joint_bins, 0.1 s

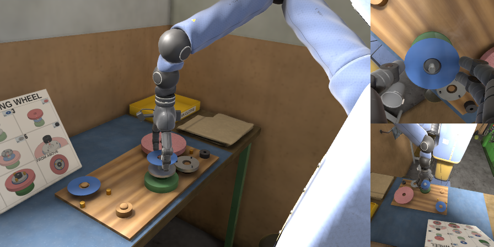R joints 125 30 -123 123 -63 17 -144, 631 -121 123, 0 -1 -100, 79 -61 1, 92, tips 0 -60 177, 15 56 178, -15 55 178. Torso joints 641. Base. Camera 55 511 632, 56 -71 -42, -76 -64 7

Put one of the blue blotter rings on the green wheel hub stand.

126 128 127 129 129 124 128 130 128 128 128 128 128 128 128 128 128 128 128 128 128
